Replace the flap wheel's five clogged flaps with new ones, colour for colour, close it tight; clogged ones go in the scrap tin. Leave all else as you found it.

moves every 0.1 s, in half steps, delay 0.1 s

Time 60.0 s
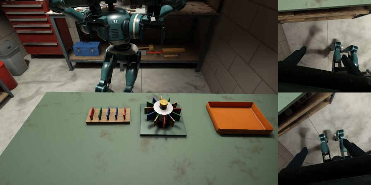C542 R440593478500600501405499532110e373552510 L519591460500600499405500531110e563551520

hold
R500494500 L500496500
R500482500e500482500 L500482500e500482500
R500466500e500464500 L500464500e500464500
R500452500e500454500 L500452500e498454501
R500448500e501454502 L500448500e497454500
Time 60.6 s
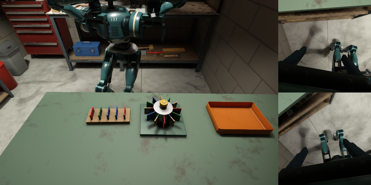C542 R440588478500600500405499532110e374548510 L519585460500600499405500531110e563547520

R500452500e501456502 L500452500e497456500
R500458500e500460500 L500458500e500458500
R500462500e499460498 L500462500e500460500
R500468500e499462498 L500468500e503462500
R500480500e498472497 L500480500e504474499
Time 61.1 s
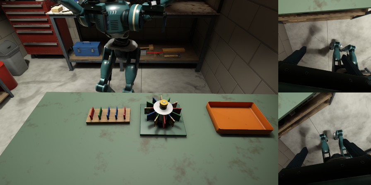C542 R440576478500600500405499531110e374536511 L519573460500600499405500531110e562536520

L500494500
hold
hold
hold
hold
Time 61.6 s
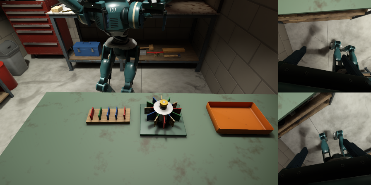C542 R440574478500600501405499532110e373533510 L519572460500600499405500531110e563532520

B503502499
B509506498
B519512496
B528518494
B537523492
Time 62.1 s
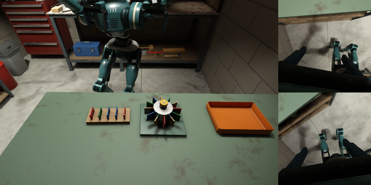C542 R441574473500600500405500532110e374533506 L520571454500600499405500532110e564532515

B544527491
B550531490
B553534489
B556535488
B557535488
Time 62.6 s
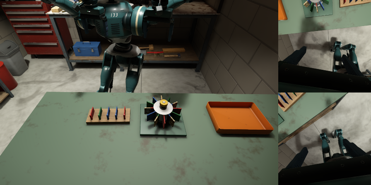C542 R444574444500600500407500536110e379533482 L523572422500600499406500535110e569532483

B556535489
B553533489
R501500502 B549531489
B543527491
B536523493
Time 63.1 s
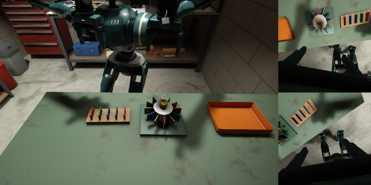C542 R447574411500600501408499540110e383533451 L524572386500600499408500539110e573532445

B528518494
B520512495
B510506498
hold
hold
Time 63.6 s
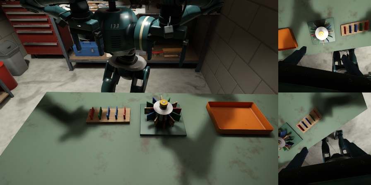C542 R448574398500600501409499541110e385533437 L524572372500600499409500541110e574532427

hold
hold
hold
hold
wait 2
L504502499500502500500
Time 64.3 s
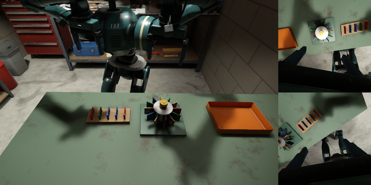C542 R448574399500600501409499541110e385533437 L524572373500600499409500541110e574532427

L514504499498504501500
L523508497500508503500e515516509
L530512497500510503500e515516513
L535516496498514504500e521526514
L539522498499518506500e525536513
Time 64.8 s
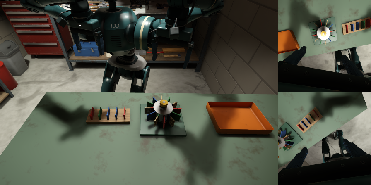C542 R448574399500600501409500541110e385533437 L530574372498600499411499546110e577535429

L542528498499522506500e527542512
L540534497499526506500e527546509
L538540496499532506500e525550506
L532546496499536506500e524558502
L525550493499540506500e519558495
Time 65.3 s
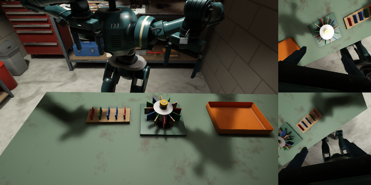C542 R448574399500600501409500541110e385533437 L540583371491600499425494566110e584547432

L515554491499544506500e514556489
L504554489498548504500e511560481
L494552489498552504500e506560475
L487550487497554502500e500552470
L481546485496556501500e496548465
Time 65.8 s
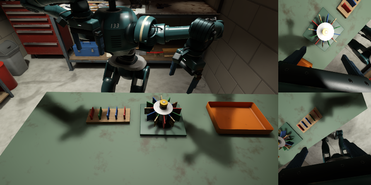C542 R448574399500600501409500541110e385533437 L542597369487599503461492592110e588563429

L474538482494558499500e492544461
L471532482495556496500e491534462
L471528482494554495500e487522460
L471522482494552495500e485516464
L472516484494548495500
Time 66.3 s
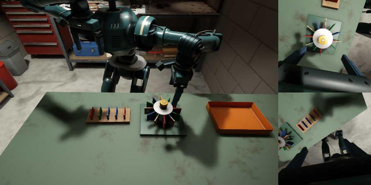C542 R448574399500600501409499541110e385533437 L535606364491600504512498599110e586573419

L476510486494542492500
L480506487494536492500
L483504488495530494500e486502478
Re500496500 L487502490496524495500e491494485
L491502495499516496500e494494489
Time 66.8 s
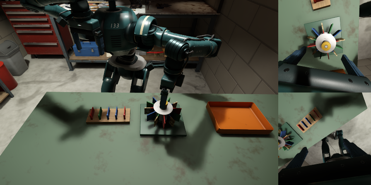C542 R448574399500600501409499541110e385532437 L530609360498600501545500589110e582576411

L495500496498510497500
hold
hold
hold
R483500508 L498502501500516500460
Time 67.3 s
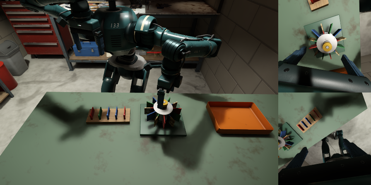C542 R448574399500600501409499541110e385532437 L529609359500600500550500586110e581575409

R461500518 L500504503500538500460
R433500531 L499506506500566500460
R413500542 L498510507501590502460
R403500545e414510556 L498514507501602502460
R401500546e418512564 L498514507500604500465
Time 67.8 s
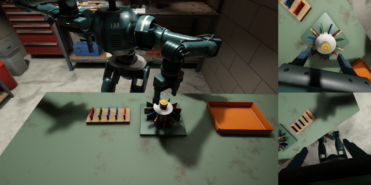C542 R432574406500600500409500541110e372534443 L528611361500600500588500547079e581575410

R401500546e423518567 L498512507500604500500
R401498546e429524568 L498512507500600500500
R403498545e434526571 L499510506500578503500
R407500544e443528570 L501508504500552503500
R426500535e458524557 L500514503500526500500
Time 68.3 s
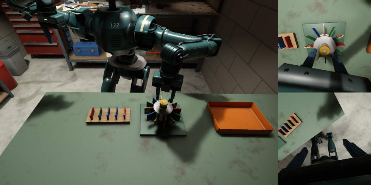C542 R406574418500600500409500541110e351539461 L528614362499600500594501467048e582575412

R449500522 L498522501
R475500510 L500528500500502500500
R492500503 L502526499500500500472
L502516499
L500506500
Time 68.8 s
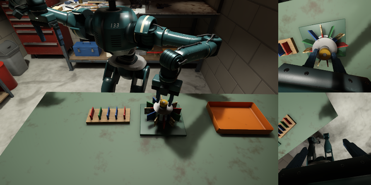C542 R396574422500600500409500541110e344543471 L528620362499600500591501460039e583575413

hold
hold
hold
L500500500500496500500
L500500500500474500500
L500500500500452500500
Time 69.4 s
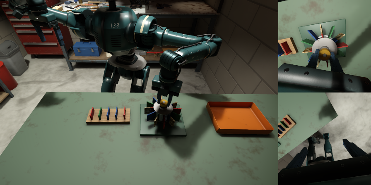C542 R396574422500600500409500541110e344543471 L528620362499600500593501462033e583575413

L500500500500440500500
L500500500500436500500
L500500500500418500500
L500500500500400500500
L500500500500390500500
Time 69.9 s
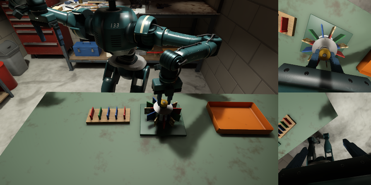C542 R396574422500600500409500541110e344543470 L528620362499600500597501525033e583575413

L500500500502386499500
L500500500502386499500
L500498500502388499500
L500498500502388499500
L500498500503388500500
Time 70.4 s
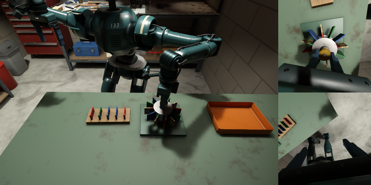C542 R396574422500600500409500541110e344543470 L528620362499600499528501596033e583575413

L500496500503388500500
L500496500503386500500
L500496500503386500500
L500494500503388500500
L500494500503388500500
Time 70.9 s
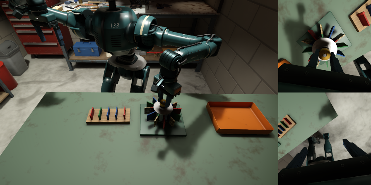C542 R396574422500600500409500541110e344543470 L528620362500600499432500573033e583576413

L498494501501386502500
L498494501501386502500
L498494501501388502500
L498494501501388502500
L498494501501388502500
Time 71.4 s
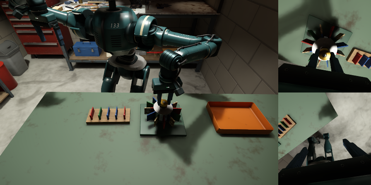C542 R396574422500600500409499541110e344543470 L528619362500600500402500479033e583576413

L498494501501388502500
L498494501501386502500
L498494501501386502500
L498494501501388502500
L498494501501388502500
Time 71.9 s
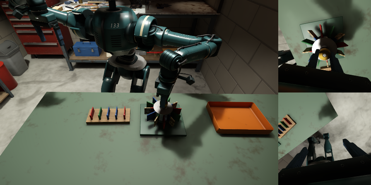C542 R396574422500600500409499541110e344543470 L528619362500600500469500405033e583576413

L498494501501394502500
L498494501500434500500
L498494501500476500500
hold
hold
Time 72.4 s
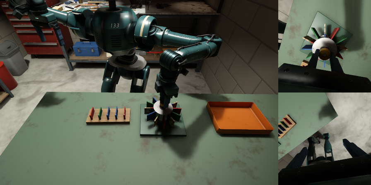C542 R396574422500600500409499541110e344543470 L528619362500600500528500404033e583576413

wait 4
R497500502
hold
R500500503
hold
L498494501501500502511
hold
hold
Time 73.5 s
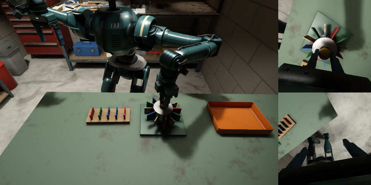C542 R396574422500600500409500541110e344543471 L528619362499600500528500404040e583576413

hold
L502504499500524500500
L500502500500570500500
L500500500500602500500
L500500500500614500500
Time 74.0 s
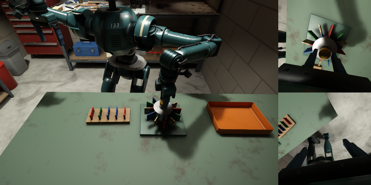C542 R396574422500600500409500541110e344543471 L528619362499600500496500400044e583576413

L500502500498614501500
L500502500498616501500
L501500502500616500500
L500500500500614500500
L500500500500614500500
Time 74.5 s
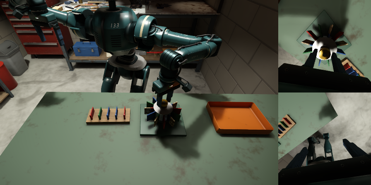C542 R396574422500600500409500541110e344543471 L528619362499600500411499455044e583576413

L500500500498616501500
L500500500498616501500
L500500500500614500500
L500500500499614498500
L500500500500616500500
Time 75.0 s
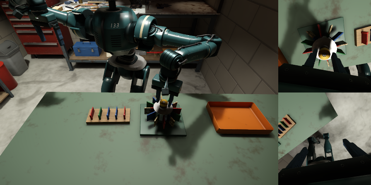C542 R396574422500600500409500541110e344543471 L528619362499600500416499555044e583576413

L500500500500616500500
L500502500500614500500
L500502500498614501500
L500500500498616501500
L500500500500616500500
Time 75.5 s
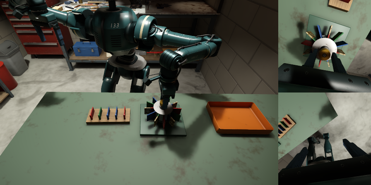C542 R396574422500600500409500541110e344543471 L528619362499600500507500600044e583576413

L500500500500614500500
L500500500500614500500
L500500500498614501500
L500502500498616501500
L500500500500616500500
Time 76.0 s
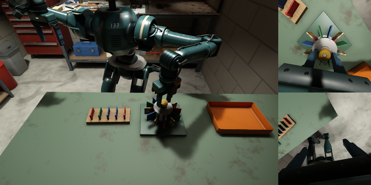C542 R396574422500600500409500541110e344543471 L528619362499600500590501543044e583576413

L500500500500616500500
L500500500500614500500
L500500500498590501476
L500500500500544500500
L500500500500512500500
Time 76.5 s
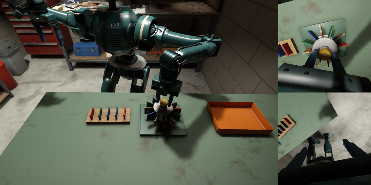C542 R396574422500600500409500541110e344543471 L528619362499600500589501454038e583576413

hold
hold
hold
L500500500500474500500
L500500500500430500500
L500500500500398500500
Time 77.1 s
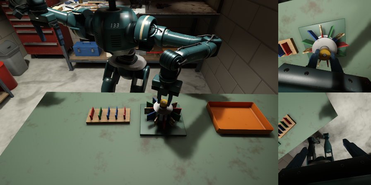C542 R396574422500600500409500541110e344543471 L528619362500600500594500465033e583576412

L500500500500386500500
L500500500500384500500
L500500500500384500500
L500500500500386500500
L500498500500386500500
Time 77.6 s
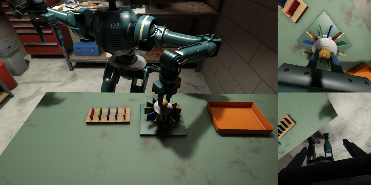C542 R396574422500600500409500541110e344543471 L528619362499600500578501563033e583576413

L500498500502384499500
L500498500502384499500
L500496500502384499500
L500496500503384500500
L500496500503386500500
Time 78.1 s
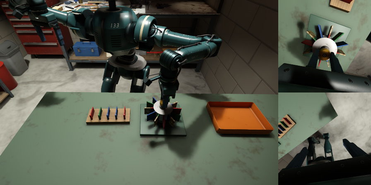C542 R396574422500600500409500541110e344543471 L528619362499600499483501599033e583576413

L500494500503386500500
L500494500503384500500
L498494501501384502500
L498494501501384502500
L498494501501384502500
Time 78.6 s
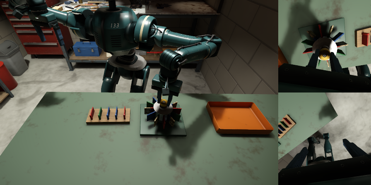C542 R396574422500600500409499541110e344543471 L528619362500600499406500534033e583576413

L498494501501384502500
L498494501501386502500
L498494501501386502500
L498494501501384502500
L498494501501384502500
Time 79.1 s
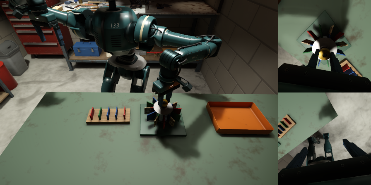C542 R396574422500600500409499541110e344543471 L528619362500600500424499435033e583576412

L498494501501384502500
L498494501501386502500
L498494501500386500500
L498494501500410500500
L498494501501454502500
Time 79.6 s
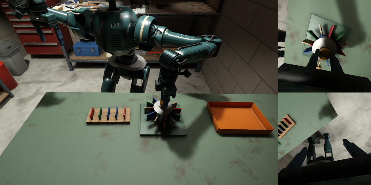C542 R396574422500600500409499541110e344543471 L528619362500600500517500402033e583576412

hold
hold
L498494501500500500511
hold
hold
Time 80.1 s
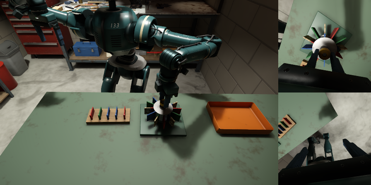C542 R396574422500600500409500541110e344543471 L528618362500600499529499404041e583576412

hold
L502502499501508502500
L500502500501548502500
L500502500500590500500
L500502500500610500500
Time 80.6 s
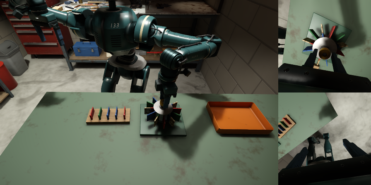C542 R396574422500600500409500541110e344543471 L528618362499600500506500400044e583576412

L500500500500614500500
L500500500500614500500
L500500500498616501500
L500500500498616501500
L501500502500616500500
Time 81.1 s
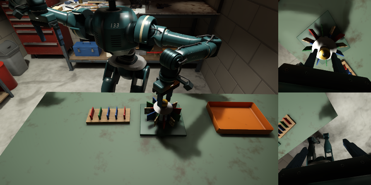C542 R396574422500600500409500541110e344543471 L528618362499600500416499445044e583576412

L501502502500614500500
L500502500500614500500
L500500500500614500500
L500500500500616500500
L500500500498616501500
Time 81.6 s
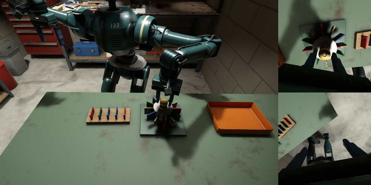C542 R396574422500600500409500541110e344543471 L528619362499600500411499546044e583576412

L500500500498616501500
L500500500500614500500
L500500500500614500500
L500500500500614500500
L500500500498616501500
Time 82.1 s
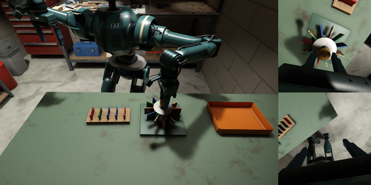C542 R396574422500600500409500541110e344543471 L528619362499600500496500600044e583576412

L500502500498616501500
L500500500498614501500
L500500500500614500500
L500500500499616498500
L500502500498616501500
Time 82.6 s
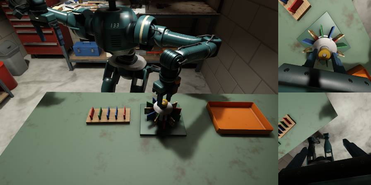C542 R396574422500600500409500541110e344543471 L528619362499600500585500552044e583576413

L500502500498614501500
L500500500500614500500
L500500500500608500476
L500500500500568500500
L500500500500526500500
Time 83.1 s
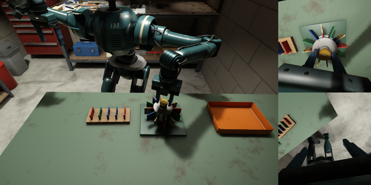C542 R396574422500600500409500541110e344543471 L528619362499600500590501456039e583576412

hold
L499500498500492500500
L499500498500452500500
L499500498500410500500
L500500500500388500500
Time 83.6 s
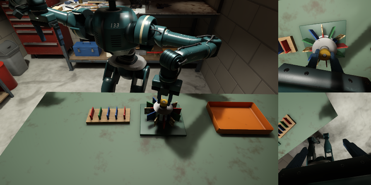C542 R396574422500600500409500541110e344543471 L528619362500600500596500473033e583577412

L500498500500384500500
L500498500500384500500
L500498500500386500500
L500498500502386499500
L500496500502384499500
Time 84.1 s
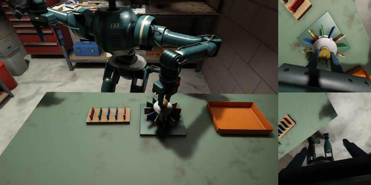C542 R396574422500600500409500541110e344543471 L528619362499600500571501570033e583576413

L500496500502384499500
L500496500502384499500
L500496500502384499500
L500494500502386499500
L501494502503386500500
